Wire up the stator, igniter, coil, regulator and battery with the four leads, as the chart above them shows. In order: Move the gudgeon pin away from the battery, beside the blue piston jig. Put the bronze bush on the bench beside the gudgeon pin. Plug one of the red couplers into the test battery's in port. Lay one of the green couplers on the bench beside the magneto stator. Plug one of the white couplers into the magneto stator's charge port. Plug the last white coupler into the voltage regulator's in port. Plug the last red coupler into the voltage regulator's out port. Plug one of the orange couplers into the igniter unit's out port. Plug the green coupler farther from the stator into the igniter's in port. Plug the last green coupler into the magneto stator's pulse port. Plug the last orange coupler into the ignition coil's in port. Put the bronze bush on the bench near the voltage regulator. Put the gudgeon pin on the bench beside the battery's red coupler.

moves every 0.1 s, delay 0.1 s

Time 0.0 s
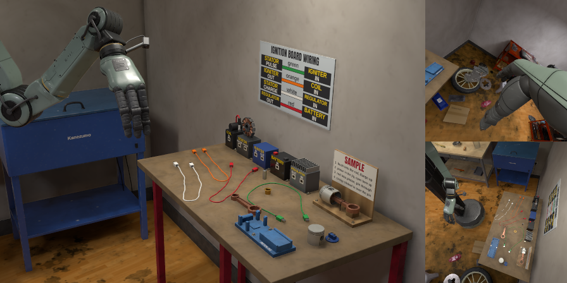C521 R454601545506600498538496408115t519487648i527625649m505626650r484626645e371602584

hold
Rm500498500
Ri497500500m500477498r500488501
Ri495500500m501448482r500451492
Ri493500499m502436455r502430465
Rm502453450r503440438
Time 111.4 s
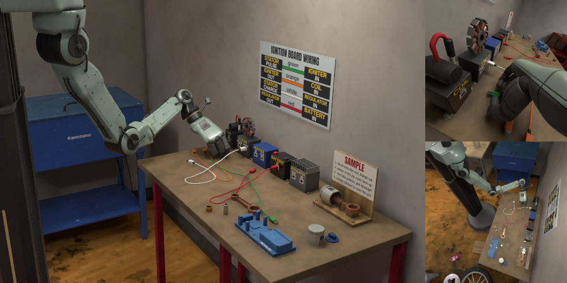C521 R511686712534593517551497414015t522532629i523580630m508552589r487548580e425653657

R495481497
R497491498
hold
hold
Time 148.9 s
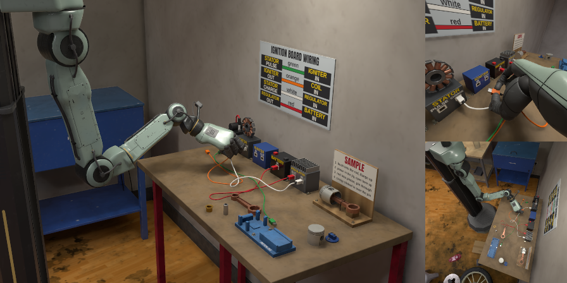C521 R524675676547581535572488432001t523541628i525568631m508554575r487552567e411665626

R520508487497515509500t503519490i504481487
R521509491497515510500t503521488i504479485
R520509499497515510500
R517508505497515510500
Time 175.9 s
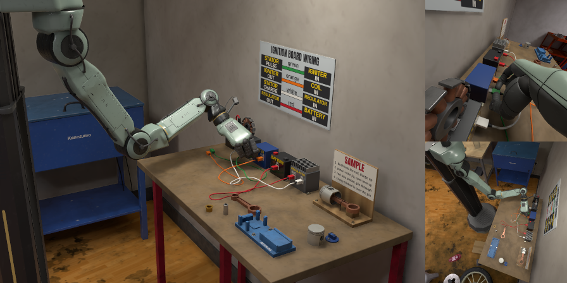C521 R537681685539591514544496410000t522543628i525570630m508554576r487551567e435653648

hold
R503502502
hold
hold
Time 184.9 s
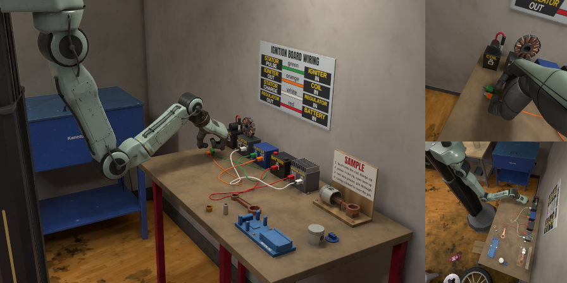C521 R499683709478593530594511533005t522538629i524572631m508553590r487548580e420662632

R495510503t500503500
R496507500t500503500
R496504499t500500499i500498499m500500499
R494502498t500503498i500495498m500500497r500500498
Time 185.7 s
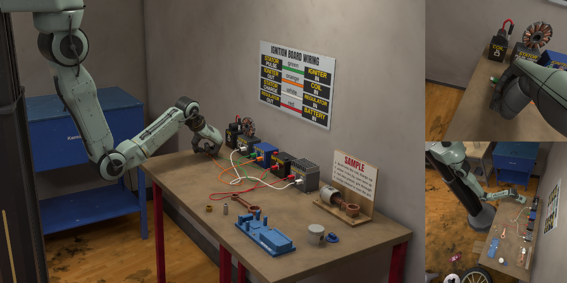C521 R491687709476592530593514533000t523546626i525564628m508552585r487548576e414664629

R487500495t499497502
R491498497i499503501m499500501
R498494499
R508490503501501498500i500500501
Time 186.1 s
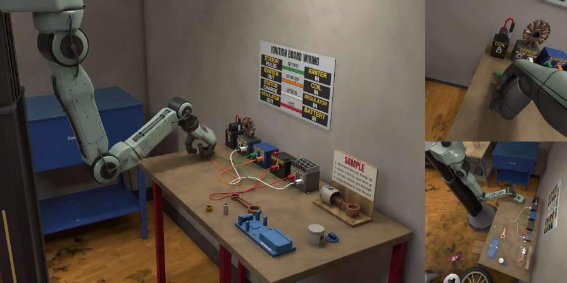C521 R487686707476592530593514533000t522543629i524572631m508552589r487548580e412665627

R516488506502502495500i500499500
R522493512502502494500
R524497517502502494500i500499499
R520501514502503494500
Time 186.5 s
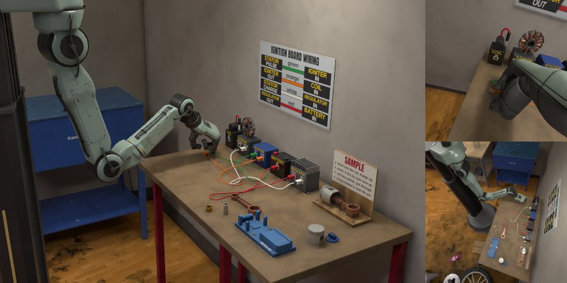C521 R495683711483593533595507531000t522543629i524571631m507552590r487548580e416664631

R514502508502503495500
R507501503501501497500
hold
hold
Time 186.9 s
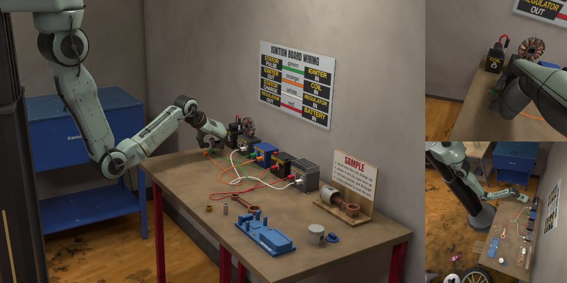C521 R500683714489593534596501529000t522543629i524571631m507552590r487548580e417663632

hold
R493502496498497499500t500496500i499503500
R486504492497493499500t500492500i499507500
R485506491498492499500t500491500i499509500
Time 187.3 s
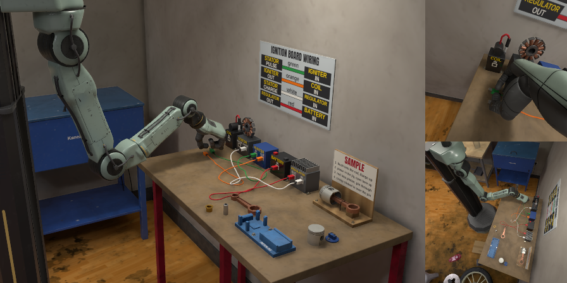C521 R496685712488594531594500535007t522537629i524576631m507552590r487548580e415664630

R488508491499493500500i499506500
R491509494500495500500
R494508496500496500500
R492506494499496502500
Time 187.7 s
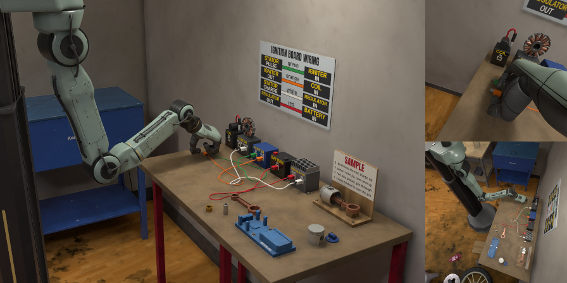C521 R493688710486595530591500541014t522533629i523580631m507552590r487548580e411665627

R489505492498496504500
R485504489499492503500
R481504485499488501500
R480502483500485501500
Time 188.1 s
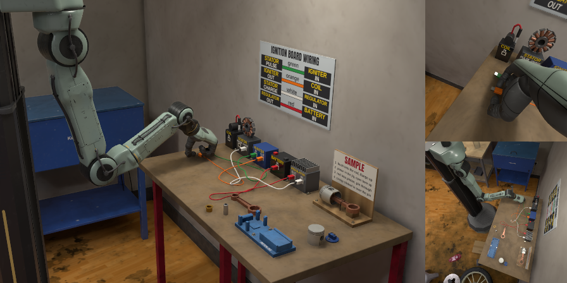C521 R485689704480594526584503554014t522533629i523580631m507552590r487548580e408666624

R481498483500485501500
R489492488
R499485497500499500500
R509483503500504500500
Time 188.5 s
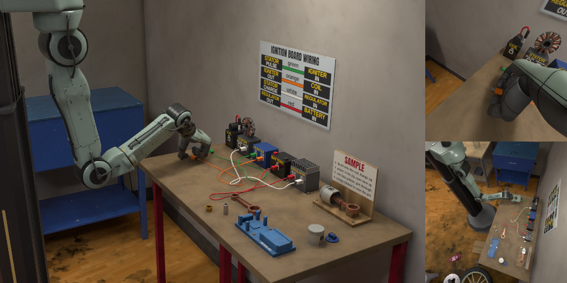C521 R481686700477594524578503562014t522533629i523580631m507552590r487548580e407666621

R517485507501508500500
R524490509502512500500
R530496509503515500500
R532498509504516499500
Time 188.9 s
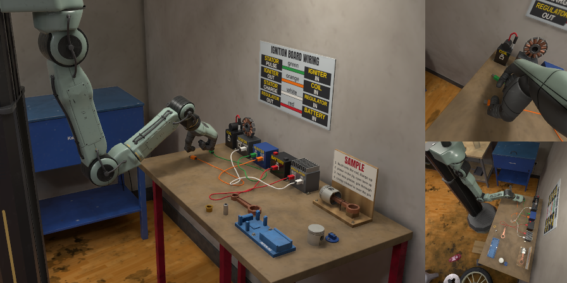C521 R491681703482594530588502548014t522533629i523580631m507552590r487548580e413665625

R531500508503515498500
R526500507502512498500
R520500506502509498500
R511500503
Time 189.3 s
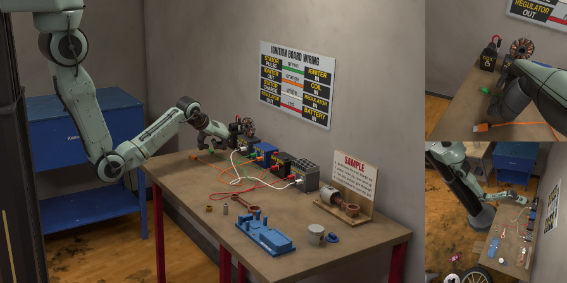C521 R504681707490593536595498531014t522533629i523580631m507552590r487548580e417664628

R503500501500502499500
R500500500
hold
hold
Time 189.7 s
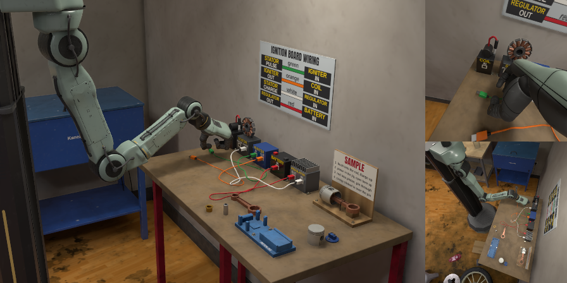C521 R504681707491593536595498530014t522533629i523580631m507552590r487548580e417664629

hold
R495507510504494501500
R491514519507490502500
R492516516505492502500
R495514510t500502500i500498500
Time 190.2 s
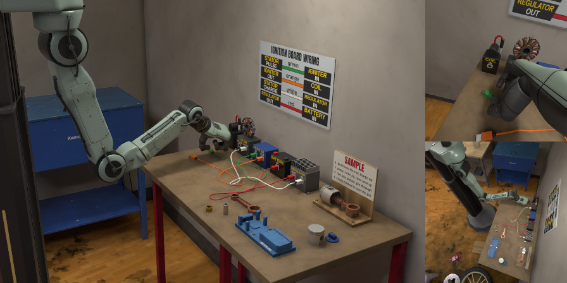C521 R502685712486590541592498538014t522533629i523580631m507552590r487548580e416664628

R498511505501499500500i500498499
R499508502t501505498i501495498m500500498r500500498
R500504500t501500500i500499500m500501500r500500501
Rt500502499i500496499m500500499r500500499
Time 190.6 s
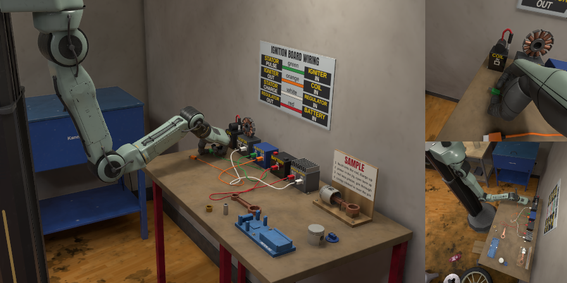C521 R501689714484590541592498540009t522536628i524577629m507552588r487548579e416664628

Rt500498501i500500501m500500501r500500501
Rt499501500i500498500
Rt500508497i501492497m500500498r500500498
Rt500502500i500498500m500501501r500500501
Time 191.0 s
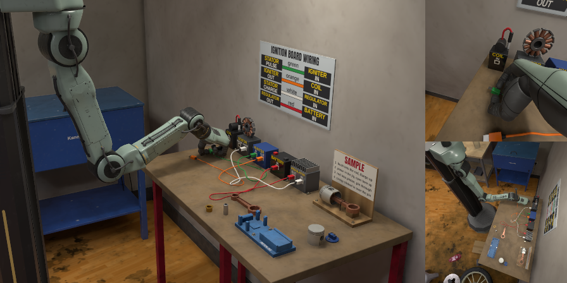C521 R501690714484590541592497540003t522540627i524572629m508552588r487548578e416664628

Rt500502501i500496501r500500501
Rt500498501i500500501r500500501
Rt501508497i502491496m500500498r500500498
Rt502517492i503483491m500500496r500500496
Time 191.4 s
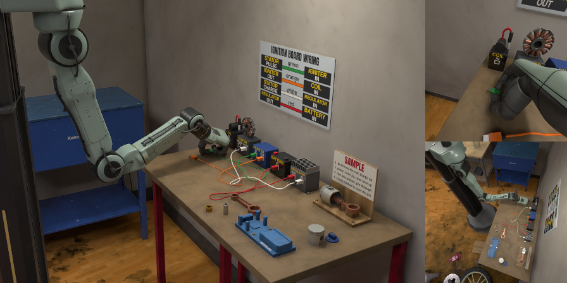C521 R501690714484590541592497540002t522540627i525570629m508553589r487548579e416664628

Rt500500501i500500501m500500501r500500501
Rt501508497i501494497m501500500r500501500
Rt502516492i503487492m500500497r500501497
Rt503520489i504482489r500500496
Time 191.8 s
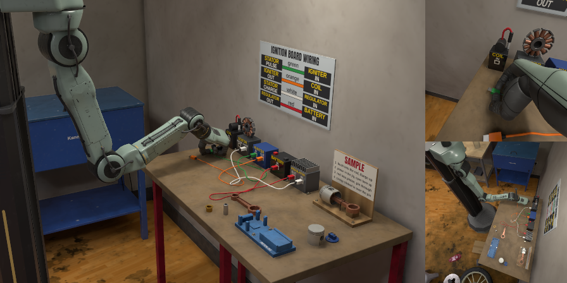C521 R501690714484590541592497540000t522542628i525570629m508553587r487549577e416664628

Rm500500496r500500497
Rt503521489i503480489m500500496r500500497
Rr500500497
Rt503521488m500500496r500501497
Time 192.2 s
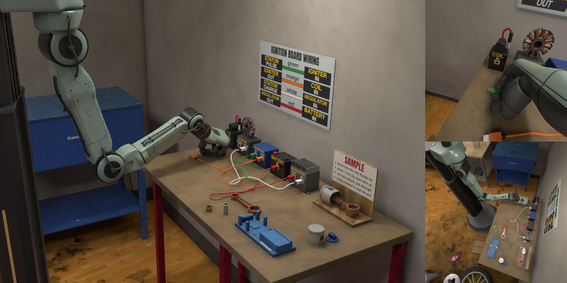C521 R501690714484590541592497540000t522542628i525569630m508553581r487549573e416664628

R500499500m500500496r500501497
R500495500
R500490500m500501497r500501497
R500491499501503498500
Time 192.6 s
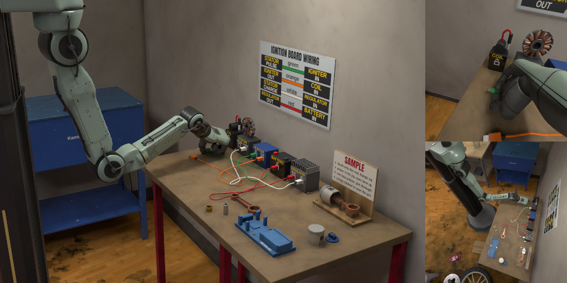C521 R501687714485590542592497539000t522542628i525569630m508553577r487551569e416664628

R499493499503507496500
R498494497505511495500
R498492496507514493500
R498492495508515493500
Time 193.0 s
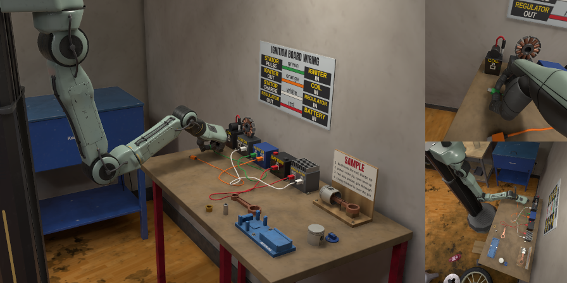C521 R501684713499587549596488525000t522542628i525569630m508554576r487551568e409666624

R499492493508515494500
R500494492507516495500
R501495491507516496500
R502495491507516496500
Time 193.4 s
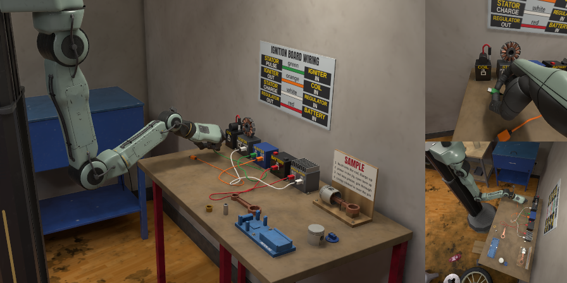C521 R502681710518581556598479499000t522542628i525569630m508554576r487551568e401667619

R503495491507517497500
R504496491506518499500
R506497492505518501500
R508497494505517502500
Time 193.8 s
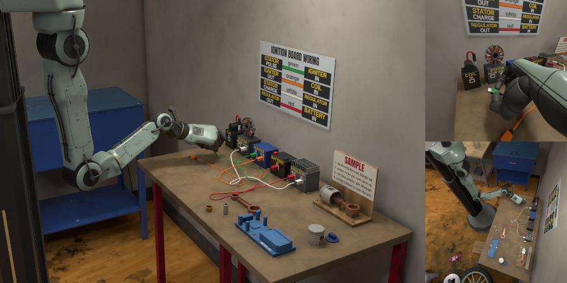C521 R504679706535575557593478472000t522542628i525569630m508554576r487551568e399667618

R510498496504517503500
R511500497502518505500
R511500499501518506500
R511501500499517507500
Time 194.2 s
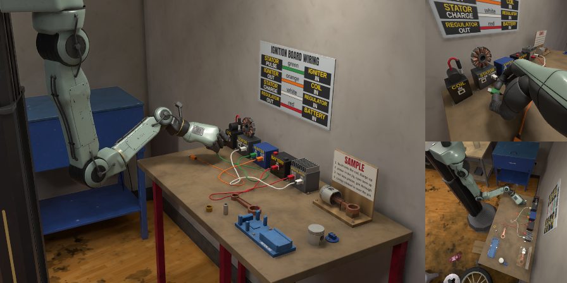C521 R509678704545575550583486447000t522542628i525569630m508554576r487551568e405666625

R510501501498516508500
R510501502498516509500
R510502504497516510500
R509503505496515510500
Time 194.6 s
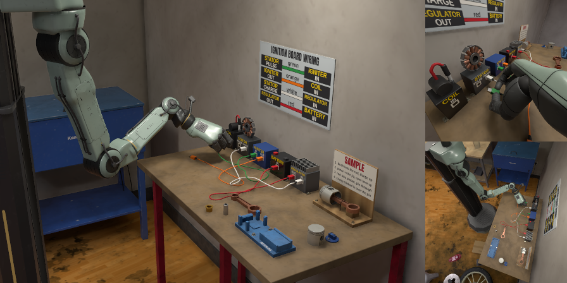C521 R514679705545582536569494428000t522542628i525569630m508554576r487551568e414663639

R508503505496515510500
R508503504495515510500
R507502504494514510500
R505502504495512509500
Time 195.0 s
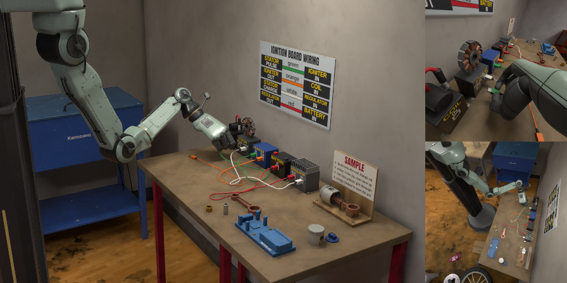C521 R517681706539590521551497414000t522542628i525569630m508554576r487551568e425655653

R504501503496510508500
R503500502496508506500
R502500501497505503500
R500500501499502501500
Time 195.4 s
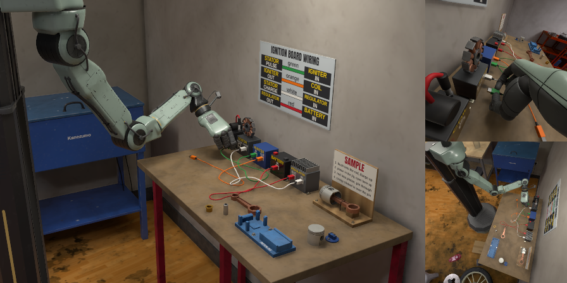C521 R518682706533594511541497409000t522542628i525569630m508554576r487551568e431649660

R500500500
hold
hold
R505501503496502502500t504522488r500501499
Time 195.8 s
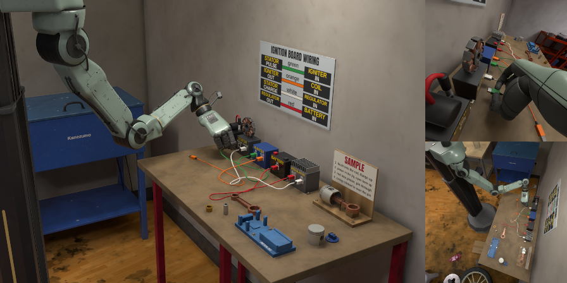C521 R518682706533594511540497409000t522542628i525569630m508554576r487551568e431649660

R509501506492504503500
R509500506
R507500504
R505499502500500500500
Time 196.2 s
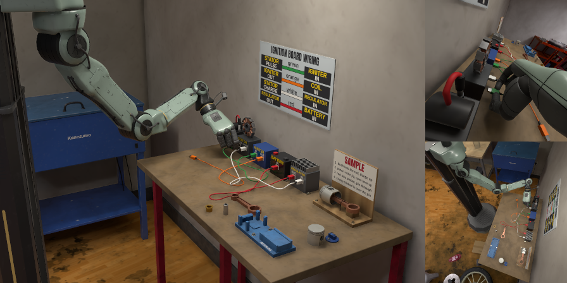C521 R522682708531595503537491408000t522542629i525569631m508554576r487552567e436643666

R504499502
R504500503
R504501503
hold
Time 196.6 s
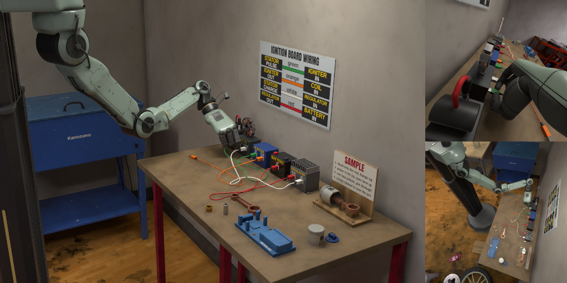C521 R523682709531595503537491407000t522542629i525569631m508554576r487552567e437641668

R503500501
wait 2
R502501501
R502501502501499501500
hold
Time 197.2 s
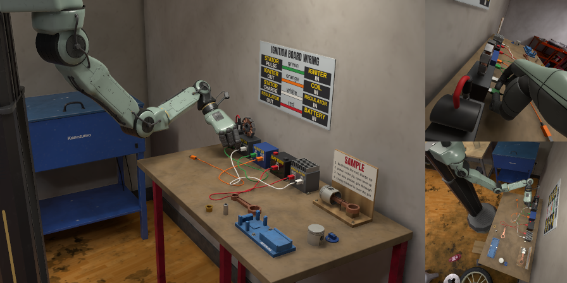C521 R523682709530595503537491407000t522542629i525569631m508554576r487552567e437641668

R503500501
R503500502
hold
R504500503
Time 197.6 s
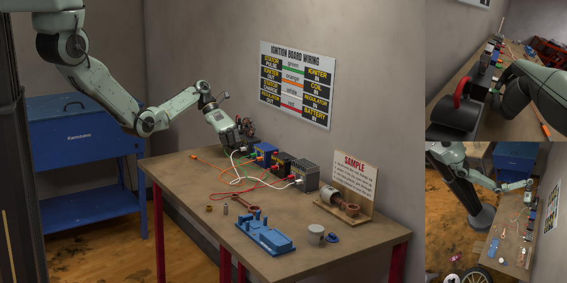C521 R523682709530595503537491407000t522542629i525569631m508554576r487552567e438641668

hold
R504501502
hold
hold
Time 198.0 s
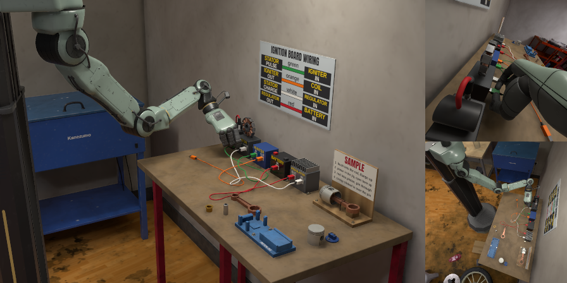C521 R523682710530595503537491407000t522542629i525569631m508554576r487552567e438641668

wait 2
R504501502499499499500
R504502502498499499500
R504502502
R505501502500500500500
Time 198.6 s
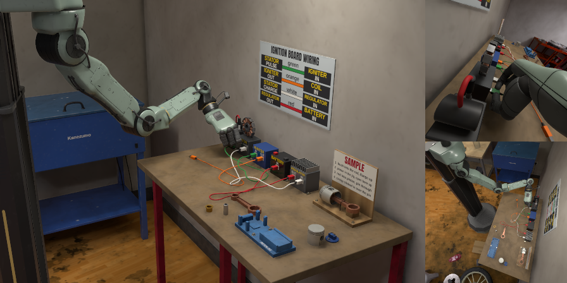C521 R524682710531595501537489408000t522542629i525569631m508554576r487552567e438640669

R505501503
R505501504
R505501503500499500500
hold
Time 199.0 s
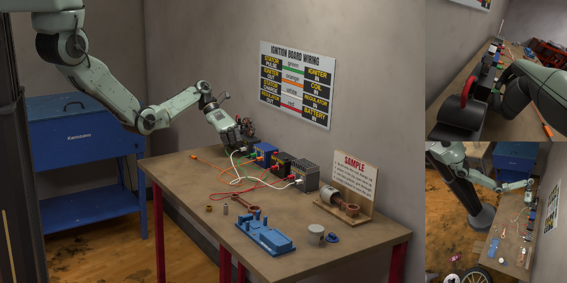C521 R525682710531595501536489408000t521543629i525570631m508554576r487552567e439639669

R503501502
hold
Rt505516491i503485491
R502500502t502506497i501494497
R501499502t499499500i498500500
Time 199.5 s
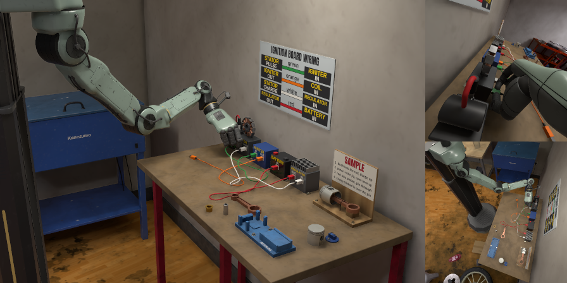C521 R524682710531595501536489408000t522543628i530569631m508554576r487552567e438640669

R501499502i495501500
R499500500500500499500t500498500i498501500
R490504494502500494500i499501500
R483508489503500489500t501497500i500503500
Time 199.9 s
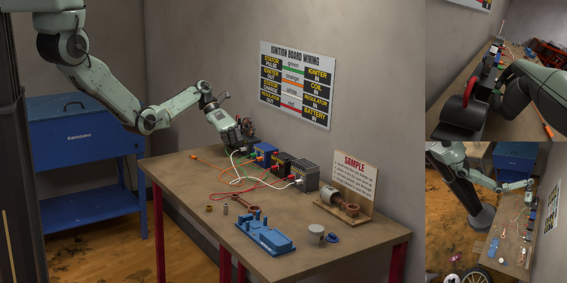C521 R523682710535594502536489408003t521541628i525571631m508554576r487552567e436642667

R486507490502500491500t500496500
R494502496t501502500i500497499m500499514r500497513
Rt501505500i500494499
R501501500t501505500i500494499r500498510
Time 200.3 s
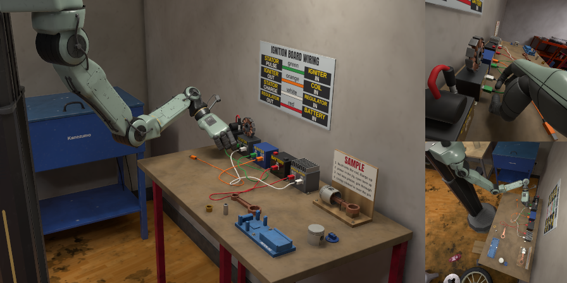C521 R520683707543590504535487407003t522540628i525572631m508552583r487549574e431648663

R501500500t500504500i500495500
R501499500t500503500i500495500
R501499501t500503500i500495500
R502500501t500504500i501495499
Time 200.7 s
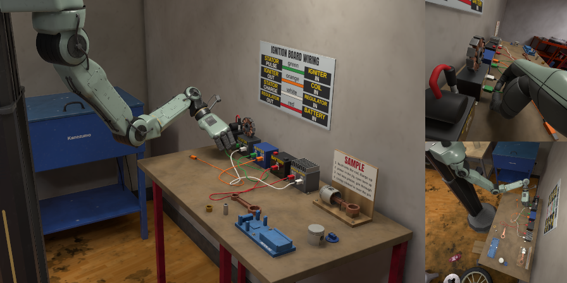C521 R520683707542590504535487407000t522545629i525565631m508553590r487549580e431647663

R505500503t501502499i501496498
R507499505t502511494i502489493m500500497r500500497
R508499506t504518489i504482487m500499496r500500496
R508500507t505522487i505478485
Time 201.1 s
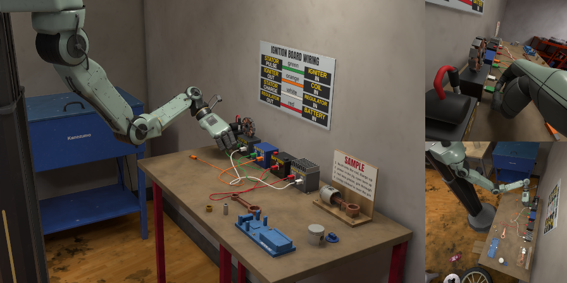C521 R522683708542590504535487407000t520546628i525565631m508553588r487549578e432646665

R507500507i505479486m500500496r500500497
R507499507m500500496r500500497
R507499508t506518490m500500496r500500497
Rm500500496r500501497
